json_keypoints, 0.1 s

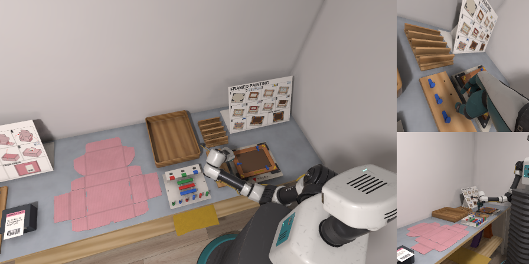R 380 -380 70, -1 -3 -100, -24 -97 3, 13, tips 15 27 124, 15 66 125, 6 43 74, -10 40 66, -21 39 59. Base. Camera 256 311 1292, 22 -53 -82, -89 -46 6
{"arm": {"points": [382.2, -376.2, 189.6, 384.4, -363.8, 69.1, 376.6, -395.3, 70.1], "thumb": [14.8, 27.3, 124.2], "index": [14.8, 66.4, 125.4], "middle": [6.5, 43.3, 74.0], "ring": [-9.7, 39.7, 65.5], "little": [-21.4, 39.4, 59.1]}, "base": [0.0, 0.0, 0.000]}

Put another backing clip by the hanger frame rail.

{"arm": {"points": [417.8, -364.3, 183.4, 421.1, -355.8, 62.6, 408.6, -386.1, 64.6], "thumb": [14.9, 27.4, 124.2], "index": [14.4, 66.0, 125.3], "middle": [6.4, 43.2, 73.7], "ring": [-9.7, 39.7, 65.6], "little": [-21.3, 39.1, 58.4]}, "base": [0.0, -0.1, 0.000]}
